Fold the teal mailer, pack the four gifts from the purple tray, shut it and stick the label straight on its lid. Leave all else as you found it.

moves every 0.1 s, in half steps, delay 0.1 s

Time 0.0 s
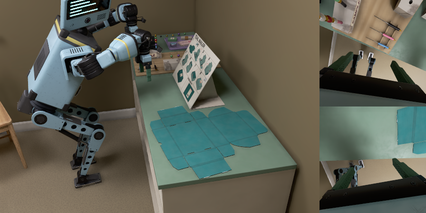C532 R473696633500600501534501406110e415658586 L452691734500600500534500406110e416663797

hold
R500496500 L500496500
R500484500e496482501 L500484500e500492497
R497470500e493464501 L497470500e498480494
R497458500e491452502 L497458500e495468494
R500450500e493446503 L500450500e494462492
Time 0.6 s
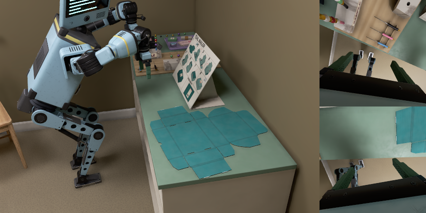C532 R473692633500600501535501406110e414654586 L452686734500600500534500406110e416661796

R500452500e494446505 L500452500502500499500e494460492
R500458500502500499500e494452502 L500458500e495462494
R500460500e494454502 L500460500e495462497
R500460500e497452503 L502458499e495460497
R500460500e497452503 L500460500e495460497
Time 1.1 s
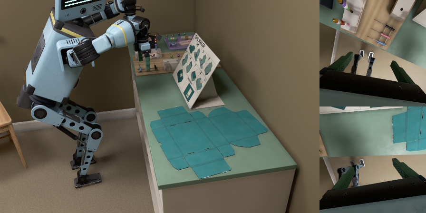C532 R473679633500600501535501406110e413640587 L452673734501600501534500406110e414650794

R503456500e498450504 L500458500e495458497
R503454500e498450504 L500456500e495458497
R500454500e495450504 L500454500e493456495
R500458500e495452504 L500458500e495460497
R500462500e497454503 L500460500e495462497
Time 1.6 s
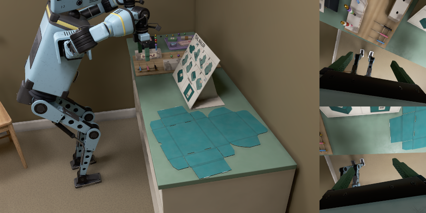C532 R473667633500600501535501406110e412626588 L452661734501600501534500406110e413638793

R500464500e498454501 L503464500e494462499
R500474500498500501500e500458500 L503474500498500501500e496468501
R501488502
hold
hold
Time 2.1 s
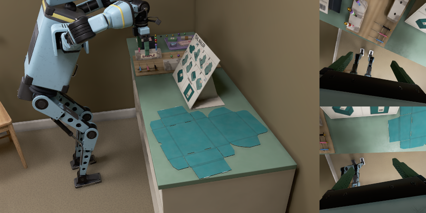C532 R473661633500600500534501406110e411615588 L452655734500600500534500406110e412630792

L500496500
hold
R500500500
hold
B500498500
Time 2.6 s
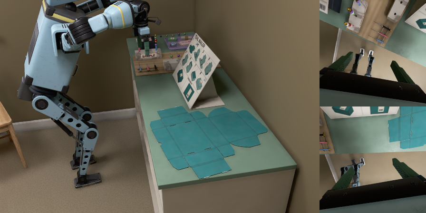C532 R473661633500600500534501406110e412616588 L453655734500600500534500406110e412630792

B500496500
B500494499
B500493499
B500491499
B500489499
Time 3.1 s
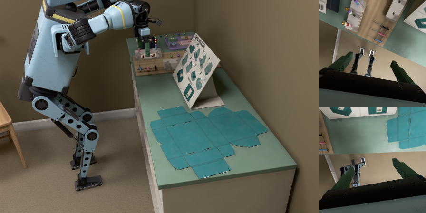C532 R474661630500600501534501406110e412616586 L453655731500600500533500406110e412630790

B501488498
B501486498
B500484498
B500483498
B500481497
